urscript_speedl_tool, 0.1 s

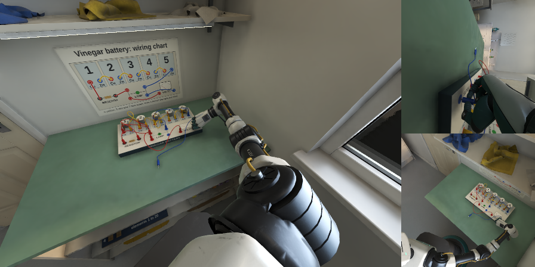R -37 581 637, -61 67 42, -57 0 -82, 1, tips 17 35 106, 19 57 109, 7 45 63, -10 43 56, -22 41 51. Base. Head -45 45. Camera 1483, 1 72 70, 100 -1 0

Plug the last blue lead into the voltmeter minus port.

speedl(in_tool([0.019, 0.000, 0.009, 0.00, 0.00, 0.00]), a=5)
rq_move(255)
set_thumb([0.000, 0.000, 0.000])
set_index([0.000, 0.000, 0.000])
set_middle([0.000, 0.000, 0.000])
set_ring([0.000, 0.000, 0.000])
set_little([0.000, 0.000, 0.000])
set_base([0.000, 0.000, 0.00])
set_head([0.00, 0.00])
